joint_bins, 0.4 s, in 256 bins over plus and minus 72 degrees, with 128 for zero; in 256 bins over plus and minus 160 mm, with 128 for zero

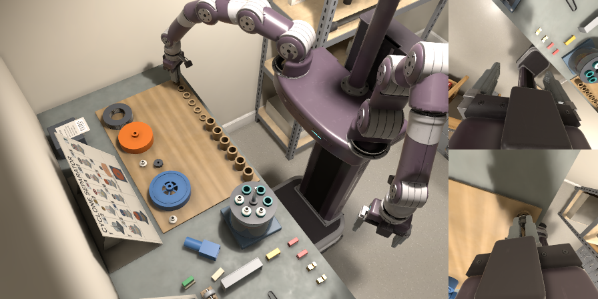R joints 61 75 14 55 0 36 0, 303 -629 44, 1 -1 -100, -88 -48 0, 14. L joints 52 -3 29 118 0 36 -20, 234 409 321, 0 1 -100, 53 -85 0, 94. Torso joints 853. Base. Camera 806 540 1313, -31 -47 -82, -85 53 1

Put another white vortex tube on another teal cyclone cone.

119 98 145 162 128 107 128 0 128 128 128 128 128 128 128 255 128 128 128 128
